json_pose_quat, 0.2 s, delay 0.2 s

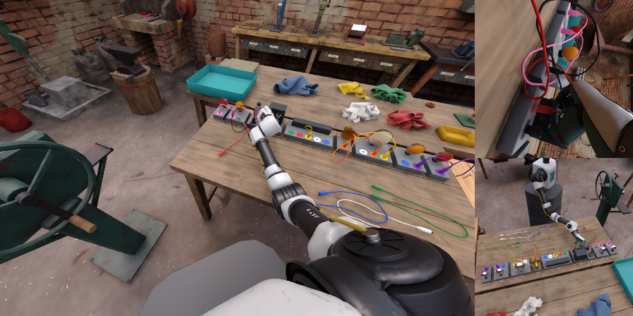R 669 -488 868, 31 -82 -49, 94 34 3, 0, tips 16 36 106, 19 53 108, 7 45 63, -10 43 56, -22 42 51. Base. Camera 100 -35 1390, 57 -27 -78, -39 -92 3
{"arm": {"position": [0.669, -0.488, 0.868], "rotation": [0.421, 0.503, 0.701, -0.280], "gripper": 0.000, "thumb": [0.016, 0.036, 0.106], "index": [0.019, 0.053, 0.108], "middle": [0.007, 0.045, 0.063], "ring": [-0.010, 0.043, 0.056], "little": [-0.022, 0.042, 0.051]}, "base": [0.000, 0.000, 0.000]}

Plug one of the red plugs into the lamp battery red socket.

{"arm": {"position": [0.663, -0.483, 0.868], "rotation": [0.421, 0.504, 0.701, -0.280], "thumb": [0.018, 0.043, 0.103], "index": [0.020, 0.047, 0.105], "middle": [0.007, 0.044, 0.063], "ring": [-0.010, 0.044, 0.056], "little": [-0.021, 0.042, 0.051]}}
